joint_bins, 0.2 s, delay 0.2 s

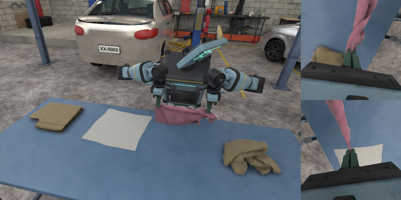R joints 145 28 -83 89 -71 107 -26, 521 -131 1020, 0 0 -100, 100 1 0, 3. L joints 147 32 -86 91 111 -105 -27, 517 154 1019, -1 0 -100, -100 -1 1, 3. Torso joints 286. Base. Camera 1420 2 1588, -84 -17 -51, -21 98 2

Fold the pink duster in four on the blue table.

128 130 129 128 128 129 127 0 128 130 128 128 128 127 126 0 128 128 128 128
